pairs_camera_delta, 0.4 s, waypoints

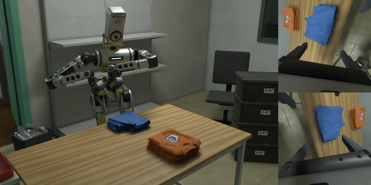R -224 51 1895, 54 84 -6, 50 -38 -78, 110. L -125 27 1971, 34 91 -24, -50 39 77, 110. Base. Camera 778, 0 -95 -30

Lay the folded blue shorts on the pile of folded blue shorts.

R: position x=+0 y=-34 z=-5 rotation rx=+5.6 ry=-1.4 rz=+4.3 | L: position x=+0 y=-34 z=-5 rotation rx=+5.9 ry=-1.3 rz=+4.5 grip=+1 | base forward=+0 left=+0 turn_left=+0.0
